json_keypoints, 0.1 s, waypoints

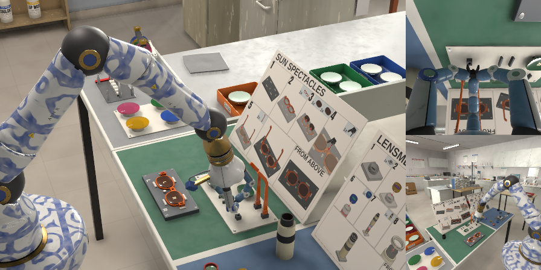R 591 -27 51, 27 1 -96, 45 88 14, 9, tips 0 -16 133, 12 8 133, -6 3 132. Base. Camera 96 -1145 1033, 29 79 -54, 94 -35 -1
{"arm": {"points": [557.8, -28.6, 166.0, 584.0, -39.9, 48.5, 597.2, -14.0, 52.6], "thumb": [0.0, -16.4, 132.9], "index": [12.4, 7.8, 132.8], "middle": [-5.8, 3.5, 131.9]}, "base": [0.0, 0.0, 0.000]}

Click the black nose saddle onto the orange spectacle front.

{"arm": {"points": [506.3, 41.2, 184.2, 534.7, 33.8, 67.4, 543.5, 51.5, 70.2], "thumb": [0.0, -13.8, 131.6], "index": [8.5, 4.8, 129.8], "middle": [-4.6, 2.6, 131.0]}, "base": [0.0, -0.1, 0.000]}
